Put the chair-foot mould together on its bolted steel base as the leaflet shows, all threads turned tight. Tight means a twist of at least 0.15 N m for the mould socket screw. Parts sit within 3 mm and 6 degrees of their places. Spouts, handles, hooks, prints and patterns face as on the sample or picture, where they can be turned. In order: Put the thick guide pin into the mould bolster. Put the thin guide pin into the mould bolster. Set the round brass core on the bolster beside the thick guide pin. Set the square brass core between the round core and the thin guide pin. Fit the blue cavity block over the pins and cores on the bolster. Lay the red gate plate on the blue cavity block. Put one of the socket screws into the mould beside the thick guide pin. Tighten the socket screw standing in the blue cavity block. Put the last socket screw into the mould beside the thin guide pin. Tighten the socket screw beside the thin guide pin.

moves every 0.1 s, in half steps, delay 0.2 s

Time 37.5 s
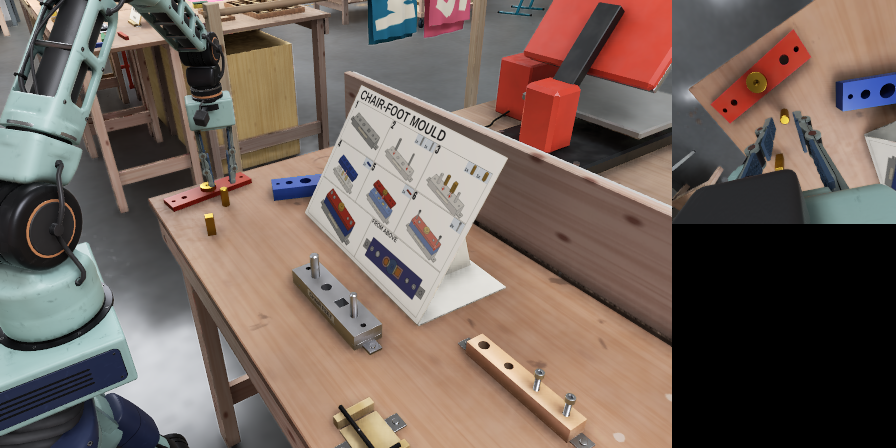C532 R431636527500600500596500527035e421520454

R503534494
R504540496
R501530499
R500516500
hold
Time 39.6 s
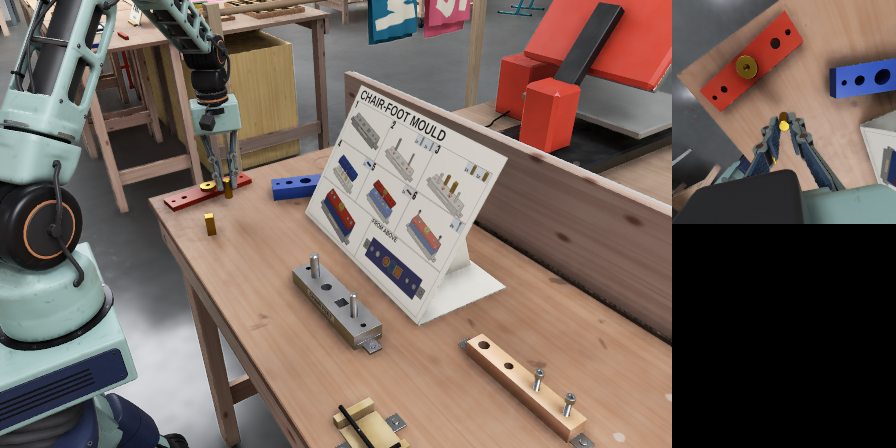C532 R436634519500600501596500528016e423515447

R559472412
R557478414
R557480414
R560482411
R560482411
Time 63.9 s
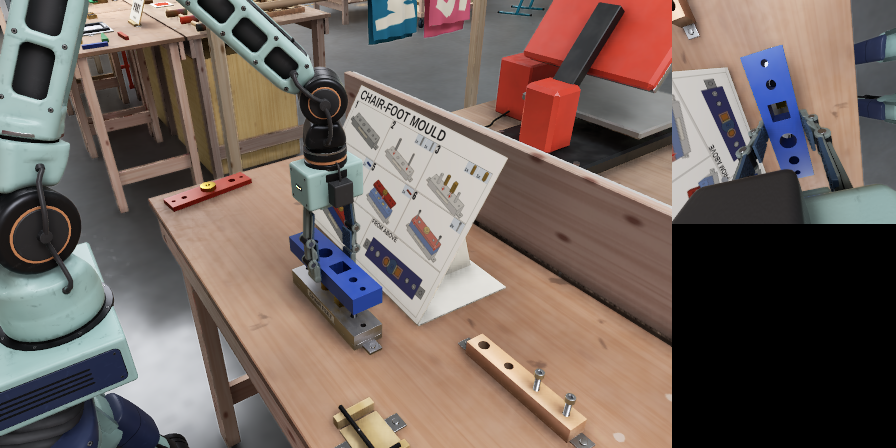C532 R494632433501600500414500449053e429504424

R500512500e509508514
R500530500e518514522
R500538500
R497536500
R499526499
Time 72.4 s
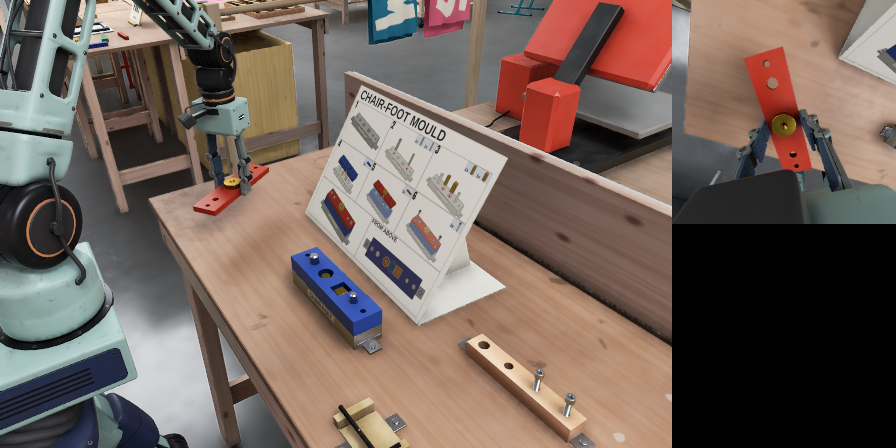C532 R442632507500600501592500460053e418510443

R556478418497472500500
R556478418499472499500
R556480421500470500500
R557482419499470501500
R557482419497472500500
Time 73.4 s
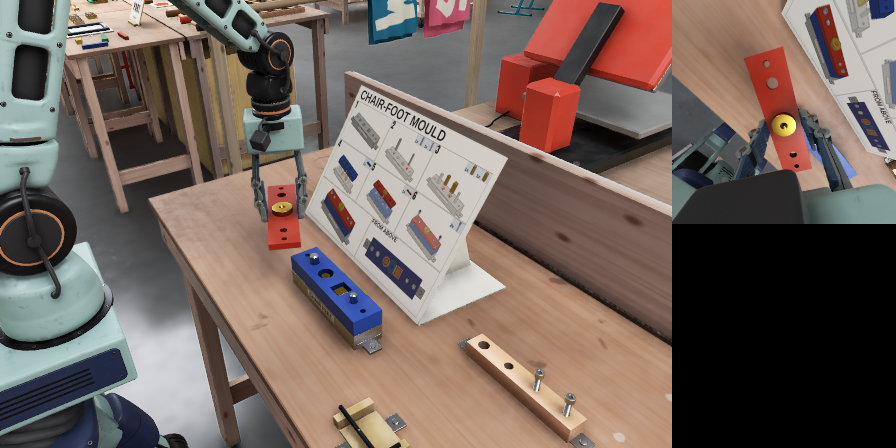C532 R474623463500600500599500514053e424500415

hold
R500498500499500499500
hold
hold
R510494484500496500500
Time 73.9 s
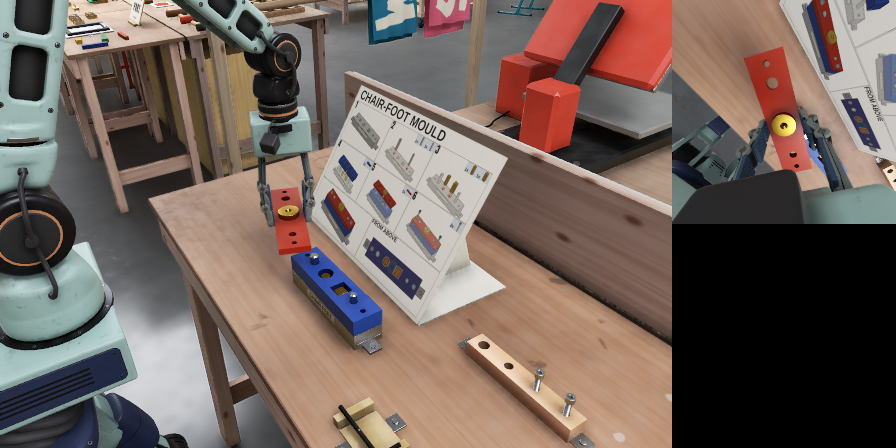C532 R475623461500600500599500517053e424500414

R523494464500488500500
R538492442501482501500
R549494428501478501500
R555498419500474500500
R555506419500474500500
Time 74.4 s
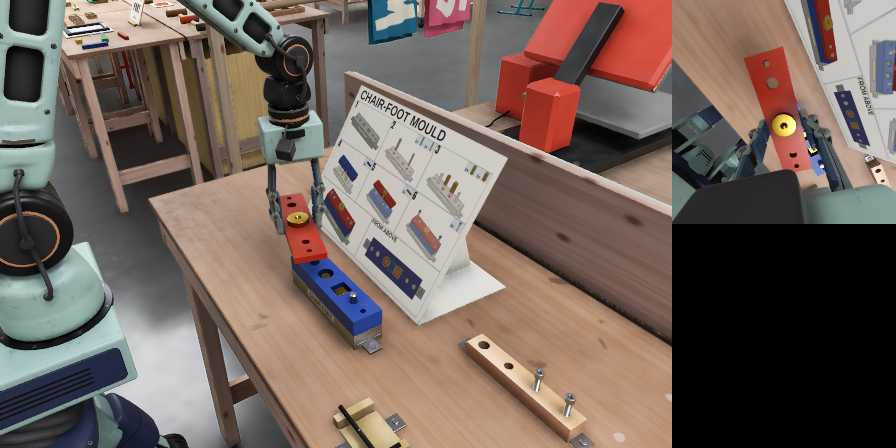C532 R481622452500600501596500527053e425499411

R548520429500474500500
R538534442499474499500
R525536465499482499500e528512508
R510530487499492499500
R500522500
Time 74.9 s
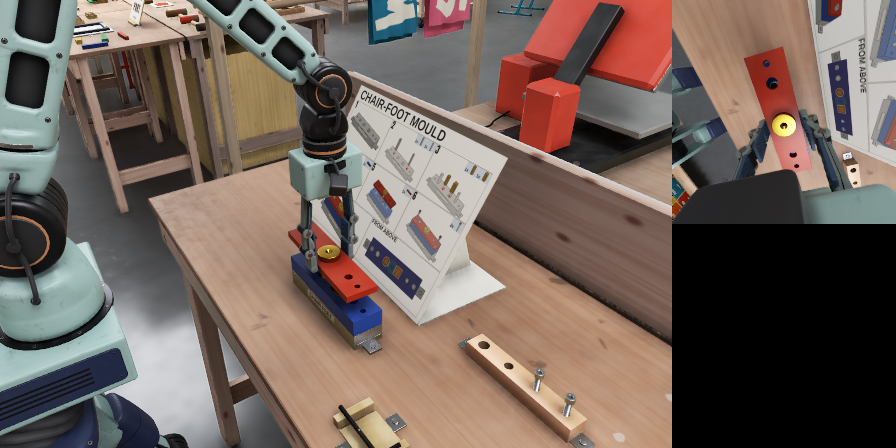C532 R495629432499600501587501550053e434502408

R497516500
hold
hold
R500496500
hold
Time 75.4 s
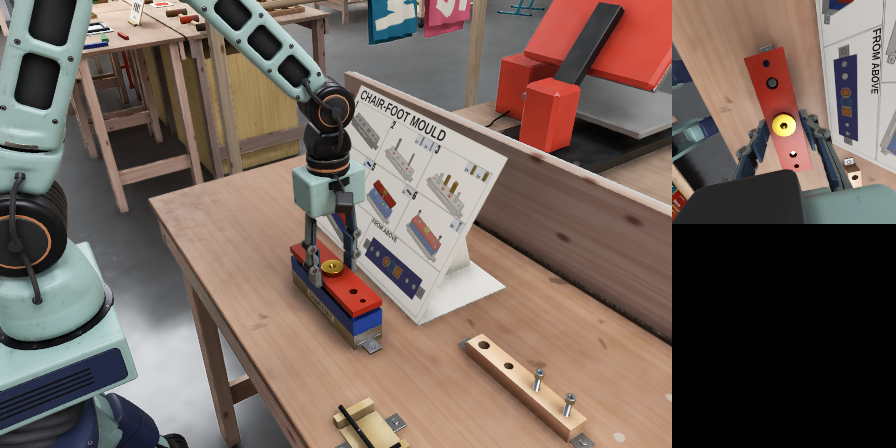C532 R495633432500600500586500551053e436503409

R500498500
R500506500500498500500
R500512500
R500514500
R500510500
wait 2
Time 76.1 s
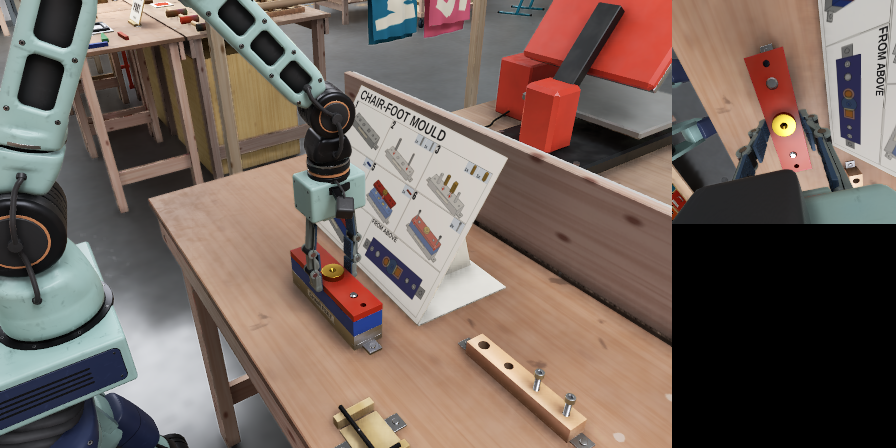C532 R495636432500600501586500552053e438504410

R499504499
R499504499500500500515
hold
hold
hold
hold
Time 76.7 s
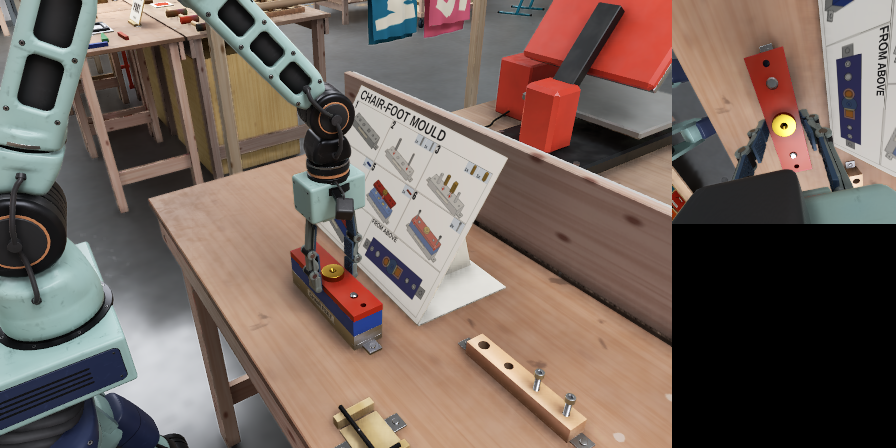C532 R495636432500600500586500552060e438504410

hold
R503480500500500500461
R507458496
R526448475
R550448456
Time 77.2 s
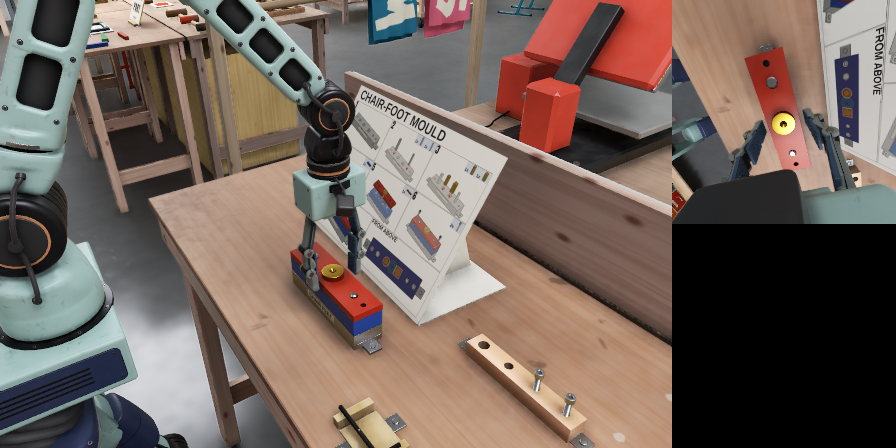C532 R495632432500600501586500552060e436503408

R568458443
R573470437
R578482436
R580486436
R582490437
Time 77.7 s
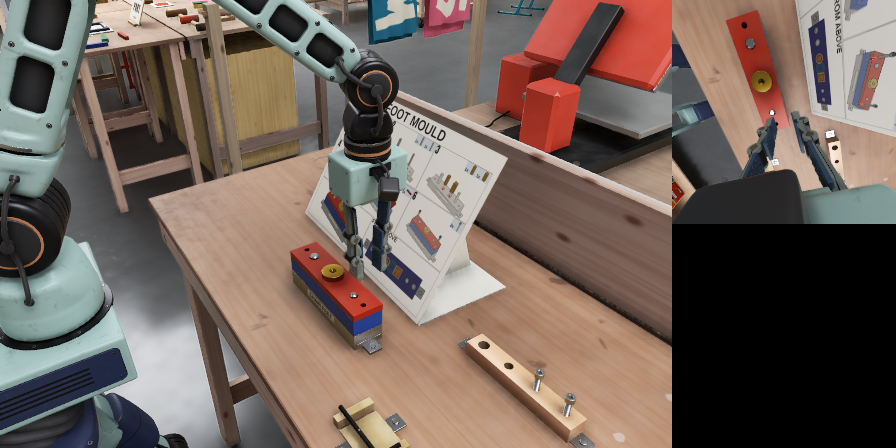C532 R511622419500600501586500552029e439503404

R585494437
R583500439
R582504440
R583508439
R583514441
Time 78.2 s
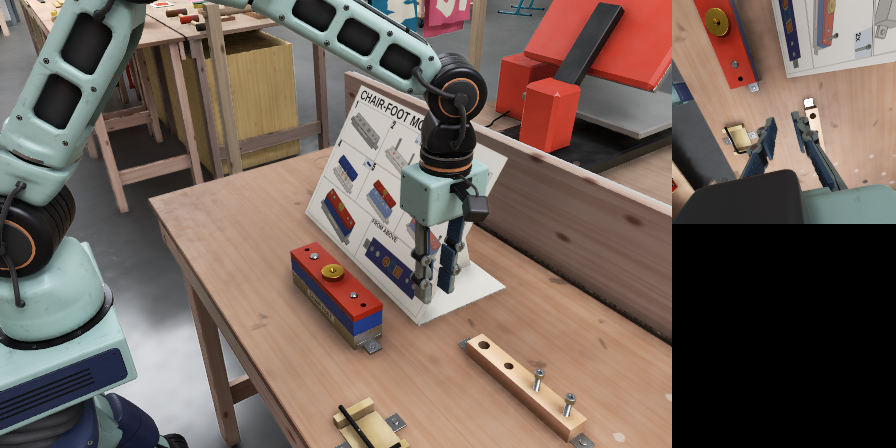C532 R534620402499600501586500552029e454512399

R583520441499502499500
R581524444
R575534447
R564542456
R542542473
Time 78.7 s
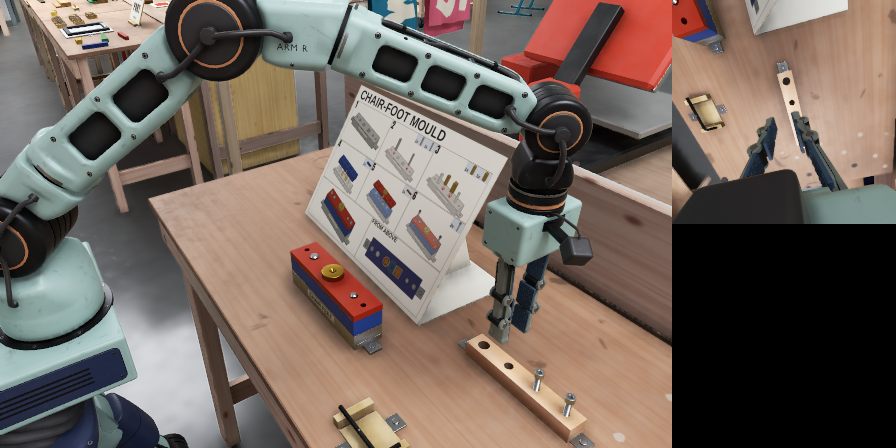C532 R558626384499600501586501551029e475534391

R520534488
R506516497
R503504500
hold
hold
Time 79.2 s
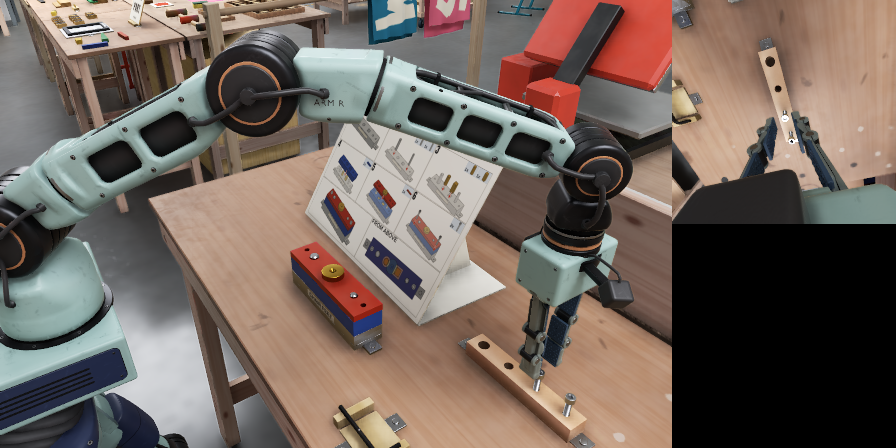C532 R564633380499600500586500551029e480543388

R500510500
R501520501
R501522501
R501516501500500497500
R500508500
hold
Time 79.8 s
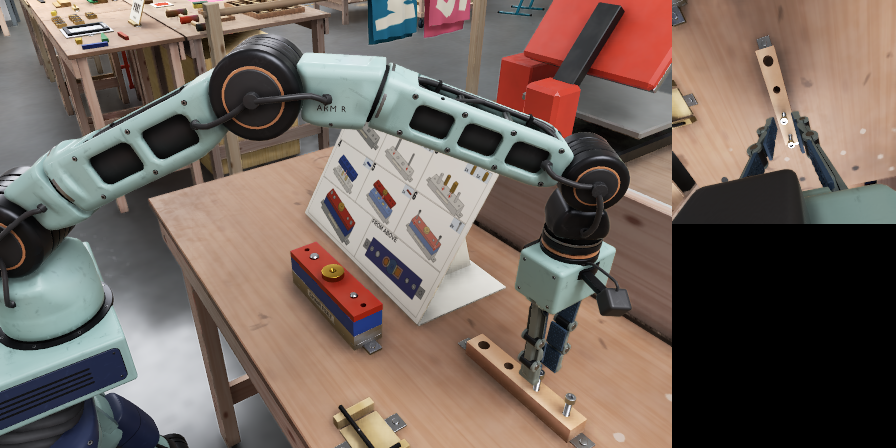C532 R565637380500600500586500551029e481544389

hold
R500500500500500500471
hold
hold
hold
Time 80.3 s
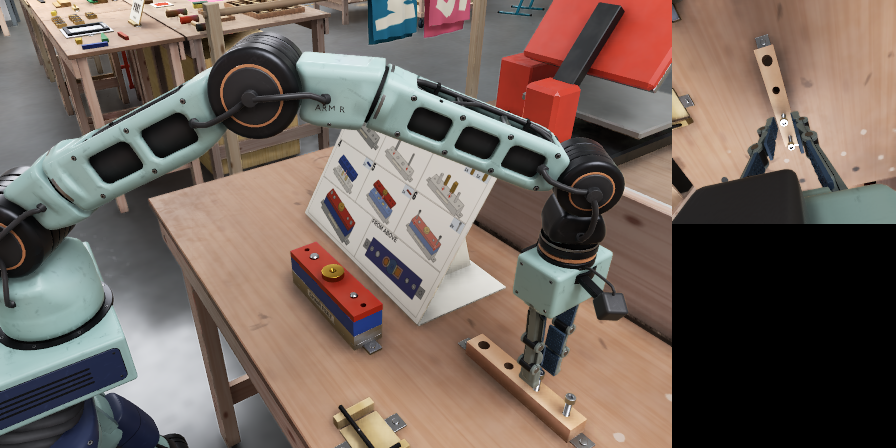C532 R564637380501600500586499551018e480543389

hold
hold
hold
hold
hold
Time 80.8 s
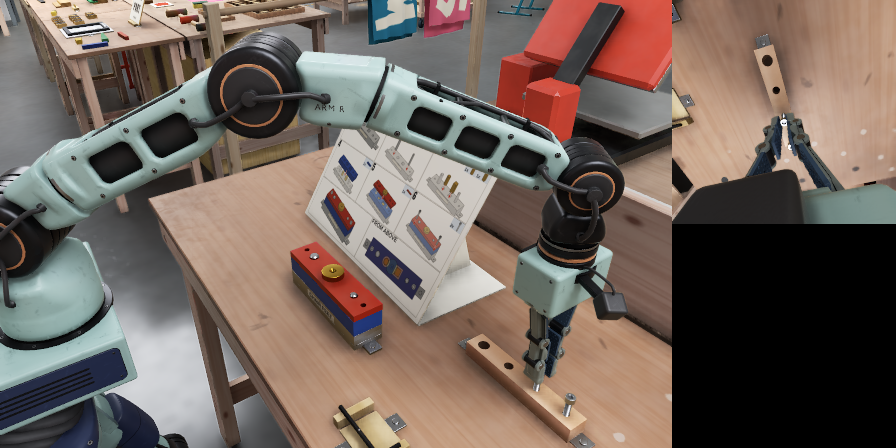C532 R564637380501600500586499551011e480543389

hold
R501482499
R499462501500498500500
R485440513500494500500e482464516
R468434528499492501500e468444522
R447440547499490501500e454428525
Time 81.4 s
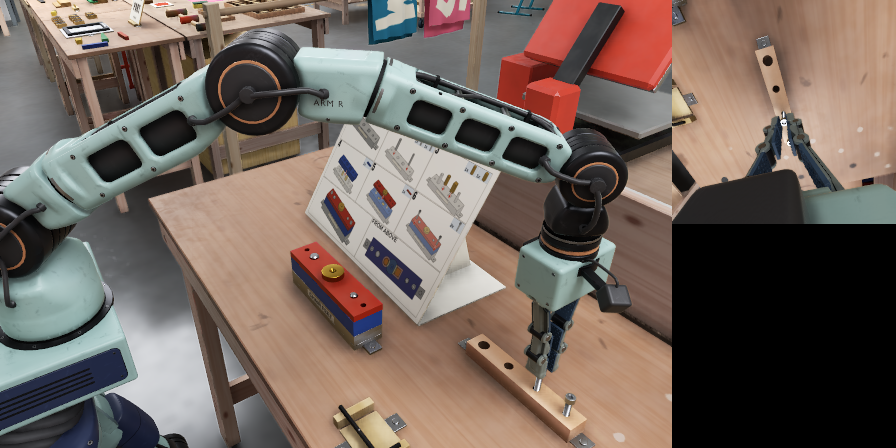C532 R564632381501600500585499552010e478539390

R431458561501488501500
R425472567501488501500
R424476568499488501500
R421480568499488501500
R421482571501486501500
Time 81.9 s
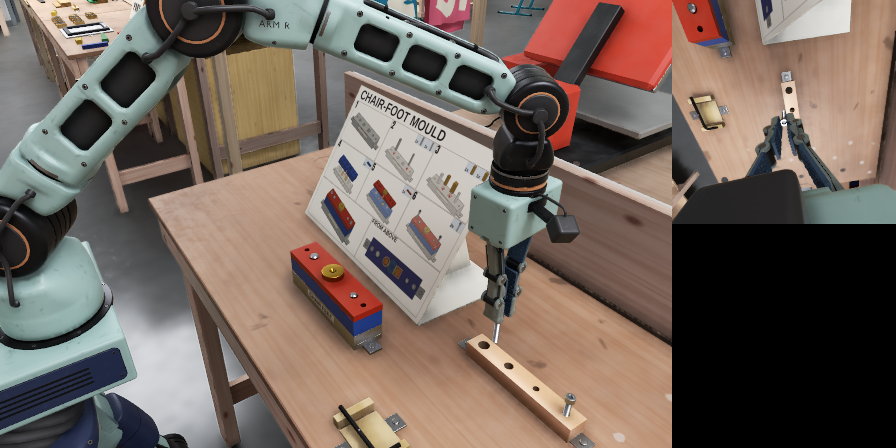C532 R547619395501600500580499561010e462519397

R423482570501486501500
R424482568500486503500
R423482570500486503500
R423484570500486503500
R420486570501486501500
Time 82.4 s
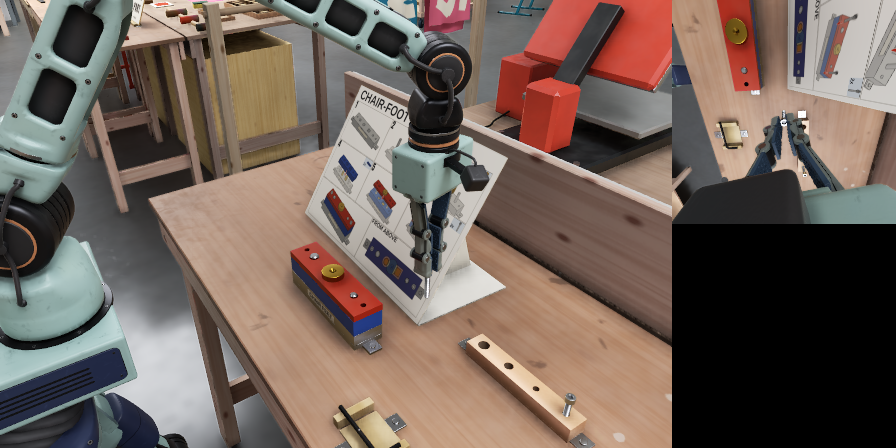C532 R526614415501600500571499571010e445506402

R421490571501486501500
R421492571500486503500
R421494571499486501500
R423498570500486500500
R421502568501486501500
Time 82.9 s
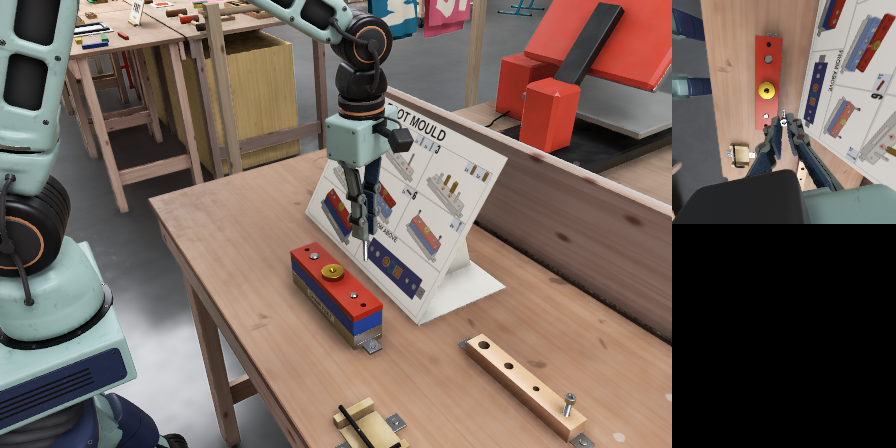C532 R503611434501600500561500579010e430500405

R427514565501486501500
R436528558501488501500
R457534539501490501500
R481532517
R496518504501498501500
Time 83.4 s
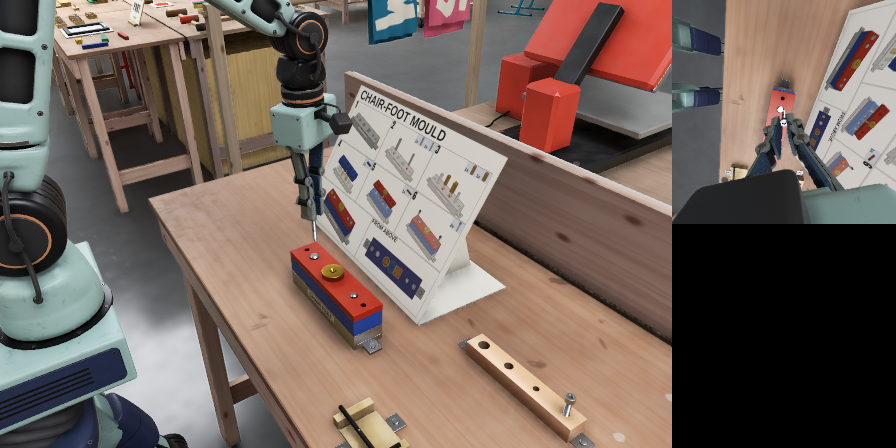C532 R484615451501600500550500586010e425499408

hold
hold
R500504497
R501508496
R500510497
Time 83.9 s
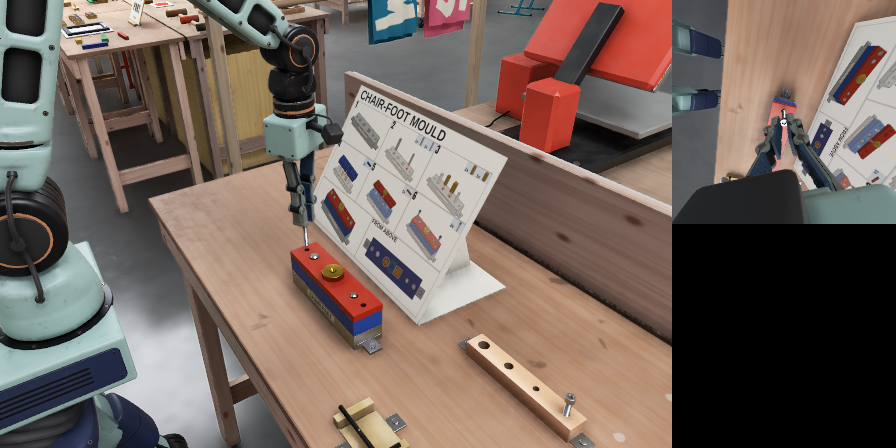C532 R483619452500600500549499587010e426499408

R500510500
R500508500
R500508500
hold
hold
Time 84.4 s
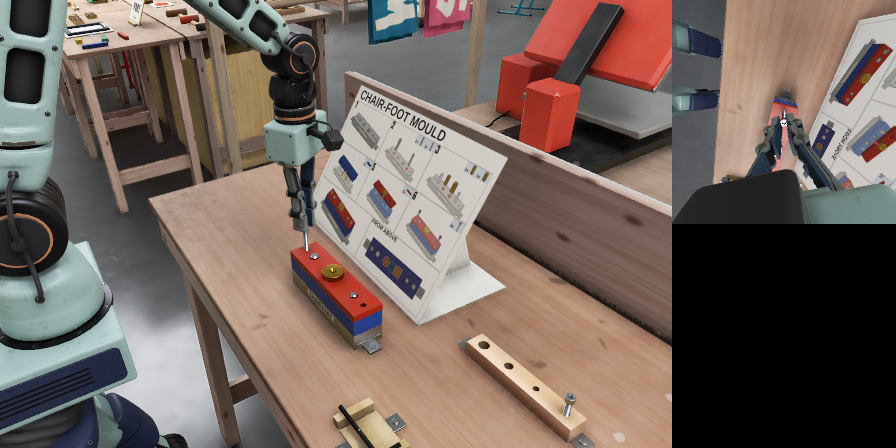C532 R483621452500600500549500587010e427499409

hold
R500512500
R500524500
R500528500
R500528500
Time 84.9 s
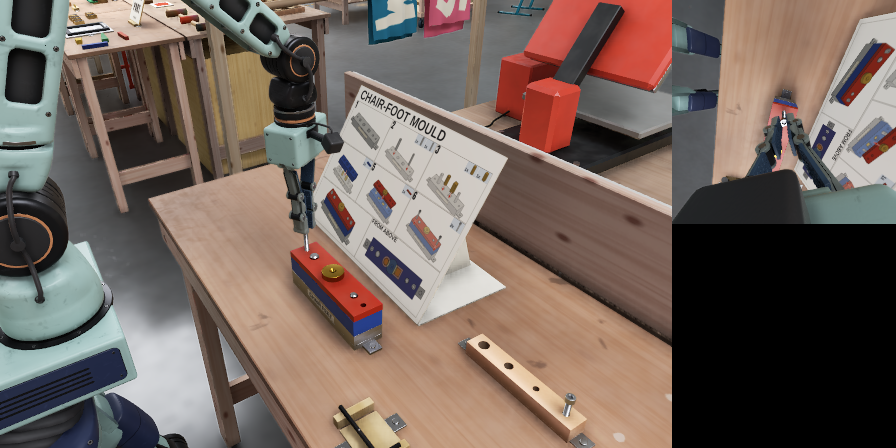C532 R483624452500600500549500587010e429500410

R500526500
R500524500
R500516500
R500510500
R499506499500500500500
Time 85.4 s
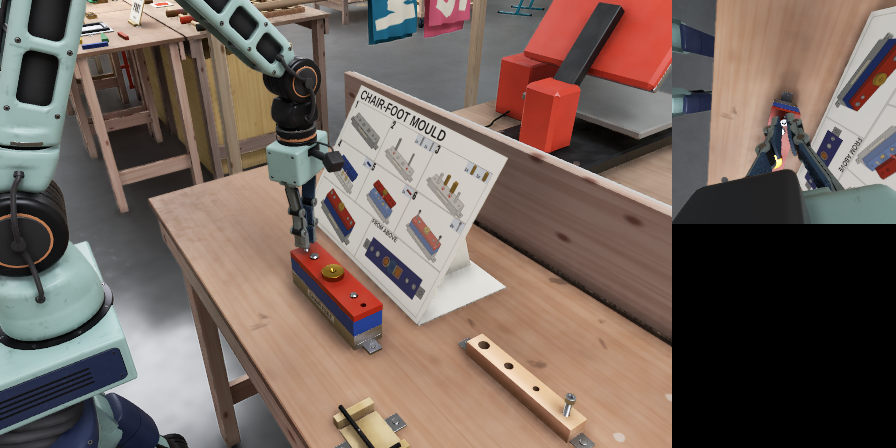C532 R483631452500600500549500587010e433502412

R500504497
hold
hold
R500504497500522500500
R500504497500548500500
R500504497500576500500
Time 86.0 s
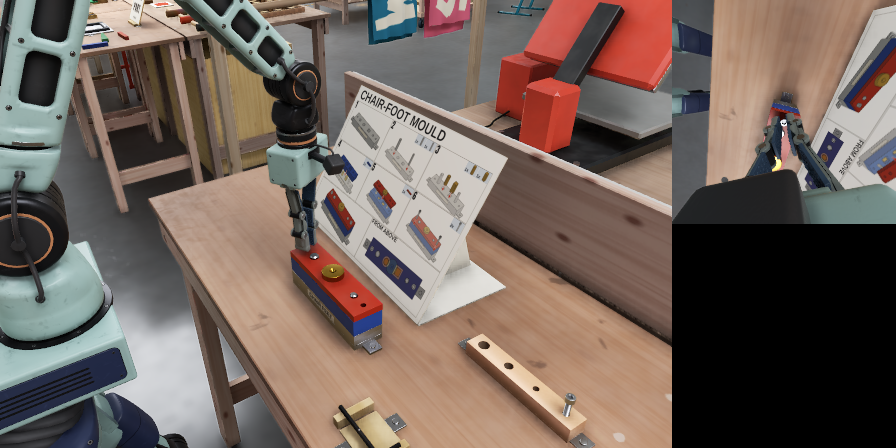C532 R483631452500600500551500586010e433502412

R500504497500598500500
R500504497500608500500
R500504497500610500500
R500504497500608497500
R498504496500608497500
